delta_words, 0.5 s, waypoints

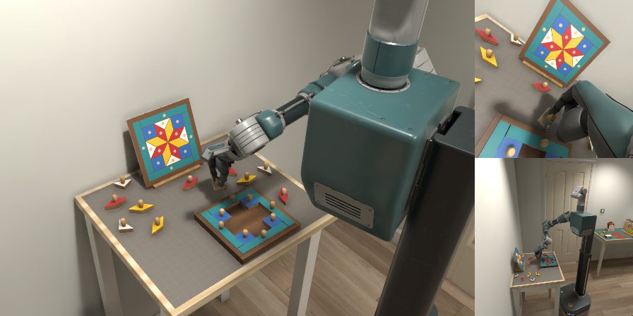R -23 838 1006, -1 100 0, -55 -1 83, 2, tips 15 33 124, 16 58 125, 7 44 66, -10 40 59, -21 40 53. Camera 923, 2 61 80, 100 -3 0

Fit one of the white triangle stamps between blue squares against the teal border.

R right 105 down 1 near 36 cw 16 tipright 1 close 2t501508498i501493498m500501499r500501499l500501499
